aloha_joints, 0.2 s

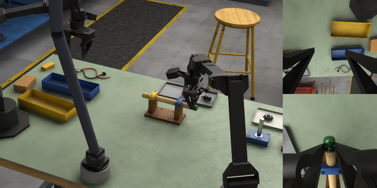R joints 39 31 71 0 75 -56, 452 -149 82, 2 3 -100, -100 -9 -2, 20. L joints 43 -12 95 0 96 42, 276 264 267, 1 -2 -100, 3 100 -2, 66. Camera -1017 -684 1049, 76 39 -51, 48 -88 4
[0.755, -0.204, 1.653, 0.008, 1.677, 0.729, 1.00, 0.684, 0.550, 1.246, 0.006, 1.314, -0.980, 0.30]

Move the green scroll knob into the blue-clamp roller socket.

[0.755, -0.204, 1.653, 0.008, 1.677, 0.729, 1.00, 0.684, 0.550, 1.246, 0.006, 1.314, -0.980, 0.80]
